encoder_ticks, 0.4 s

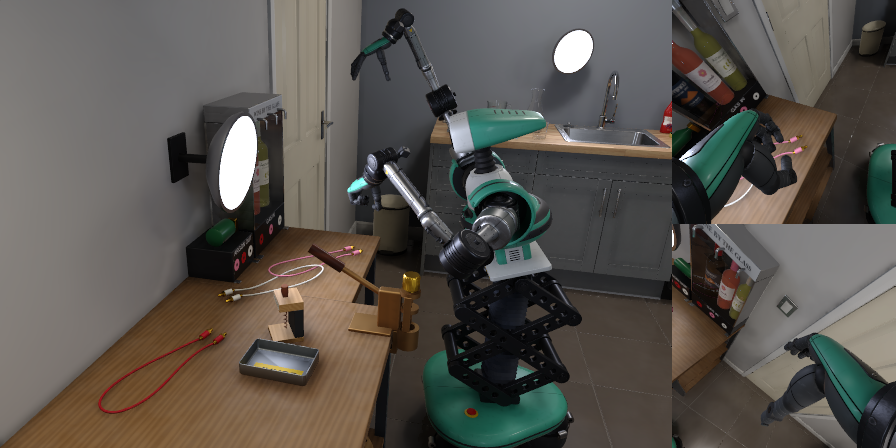R joints 167 28 -88 45 -84 113 -161, 483 -243 507, 0 0 -100, 100 0 0, 96, tips 15 -12 123, 21 106 124, 4 106 125, -13 107 122, -28 104 102. L joints 94 66 -45 112 110 -85 9, 464 182 173, -18 -18 -97, -70 71 0, 12, tips 17 -28 106, 18 -66 108, 6 -43 74, -10 -40 66, -21 -39 60. Torso joints 130. Base. Camera 454 1703 720, 7 -93 -37, -100 -8 2
3946,2361,1041,2562,1098,3338,219,96,15,-12,123,21,106,124,4,106,125,-13,107,122,-28,104,102,3119,2801,1539,3326,3299,1081,2153,12,17,-28,106,18,-66,108,6,-43,74,-10,-40,66,-21,-39,60,130,0,0,2048

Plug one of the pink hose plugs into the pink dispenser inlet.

3946,2360,1041,2561,1097,3337,219,96,15,-12,123,21,106,124,4,106,125,-13,107,122,-28,104,102,3035,2783,1502,3307,3243,1163,2121,12,17,-28,106,17,-66,108,7,-43,74,-10,-41,66,-21,-39,59,130,0,0,2048
